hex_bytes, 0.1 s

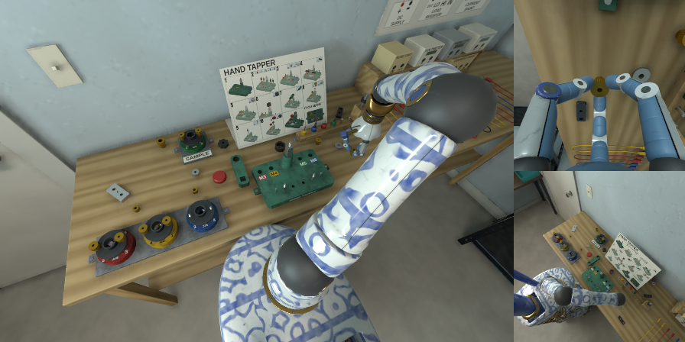R 355 601 516, 1 100 1, 11 -1 99, 18, tips 0 -17 146, 15 8 147, -14 9 146. Base. Head -22 55. Camera 676, 0 82 57, 100 0 0

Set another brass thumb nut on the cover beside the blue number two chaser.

8408016A57F87FE72CFA3800800800800800800800800800800800800800800
